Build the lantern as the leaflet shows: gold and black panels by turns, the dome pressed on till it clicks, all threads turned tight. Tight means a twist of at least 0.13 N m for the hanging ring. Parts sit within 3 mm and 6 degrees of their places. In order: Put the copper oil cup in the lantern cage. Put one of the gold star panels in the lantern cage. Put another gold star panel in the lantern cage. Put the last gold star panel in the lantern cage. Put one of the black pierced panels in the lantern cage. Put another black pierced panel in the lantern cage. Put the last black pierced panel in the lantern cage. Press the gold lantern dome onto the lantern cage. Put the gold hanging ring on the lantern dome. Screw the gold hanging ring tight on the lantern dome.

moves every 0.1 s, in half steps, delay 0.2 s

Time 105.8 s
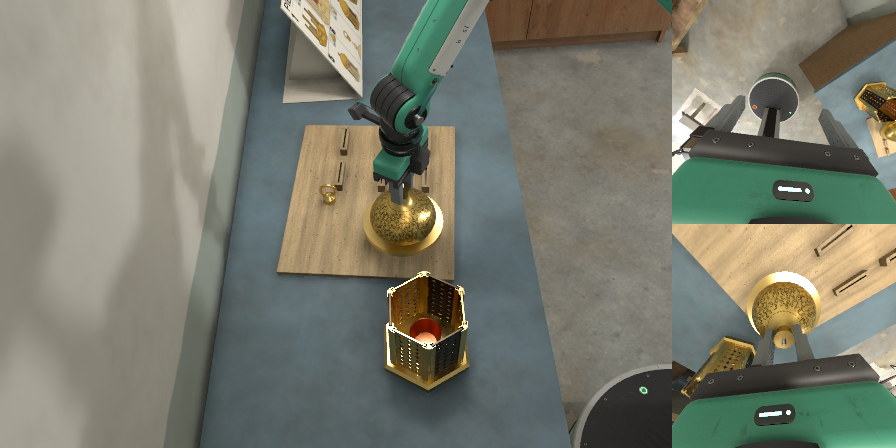C553 R508719428500600500553500585027e561592454 L574661271500600500435500576110e645603210

R508410436
R511428419
R511444407e487478471
R511462398500500500500
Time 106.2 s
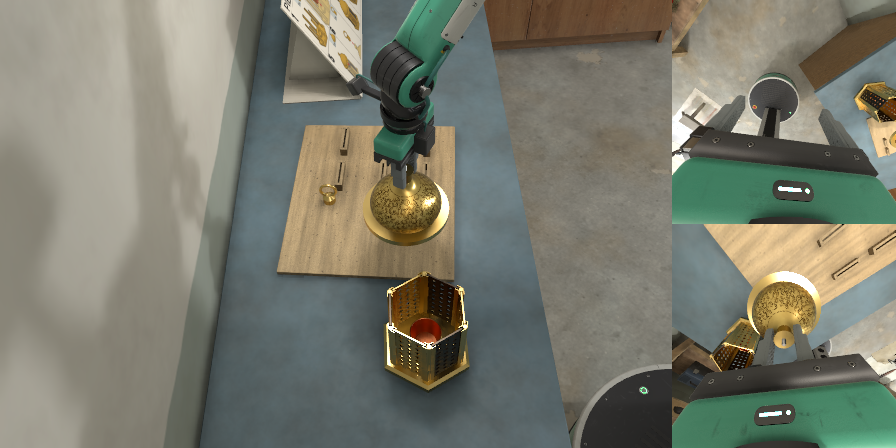C553 R509696416500600501553500585027e568577450 L574661271500600500435500576110e645603210

R512476395
R514488390
R515496392e448508450
R514504399e446506442
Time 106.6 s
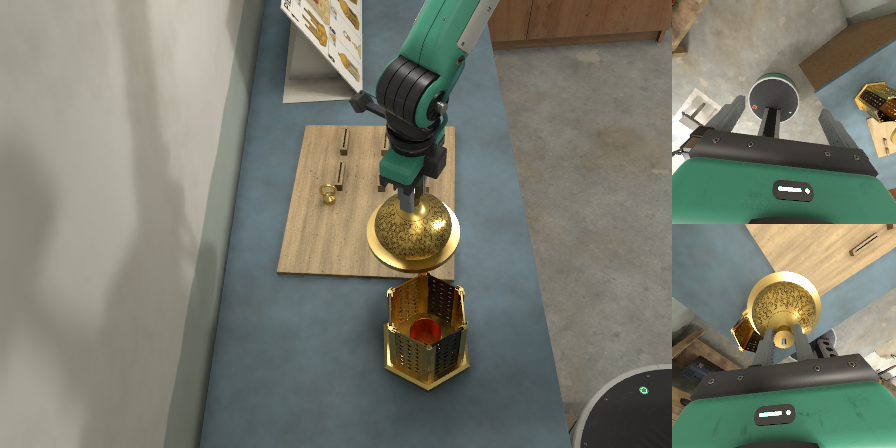C553 R510690397500600501553499585027e564575445 L574661271500600500435500576110e645603210

R512512409
R510520435
R506524463
R504522487
